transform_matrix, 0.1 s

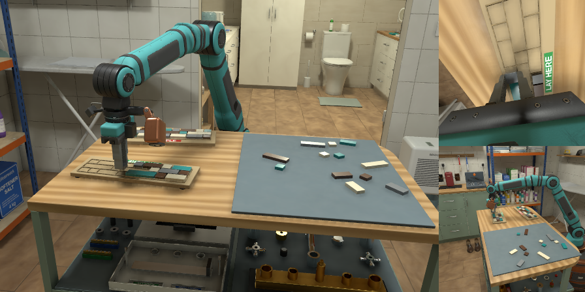R 734 -533 49, 0 1 -100, -90 43 0, 24. Camera 1755 -537 492, -90 25 -37, 26 97 2
matrix: -0.431 -0.902 0.001 0.734 -0.902 0.431 0.007 -0.533 -0.007 0.003 -1.000 0.049; gripper: 0.024

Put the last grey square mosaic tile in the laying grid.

matrix: -0.439 -0.898 -0.005 0.734 -0.899 0.439 0.001 -0.534 0.001 0.005 -1.000 0.047; gripper: 0.000
